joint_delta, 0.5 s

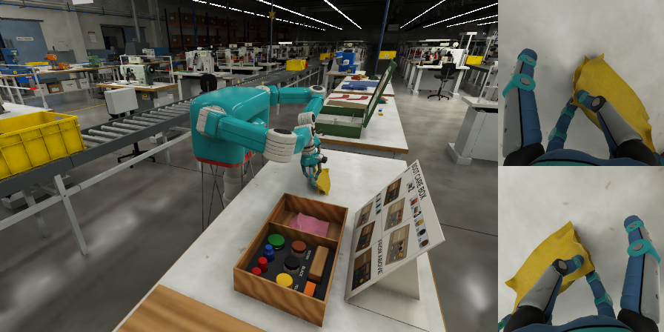R joints 82 37 -81 112 67 -79 -95, 428 -67 76, 28 6 -96, -95 -15 -29, 0, tips 0 -4 124, 75 0 122, 0 9 124, -76 0 122. L joints 81 50 -85 127 -115 82 106, 392 156 73, 28 5 -96, 95 16 28, 0, tips 0 1 125, 76 0 122, 0 -12 125, -75 0 122. Torso joints 433. Base. Camera 555 -1097 616, -35 83 -43, 92 39 -1

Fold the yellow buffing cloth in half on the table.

R471499468560421495568500t500515491i500500500m500480488r500500500 L480470460544422522581500t500485491i500500500m500521488r500500500 B500500500
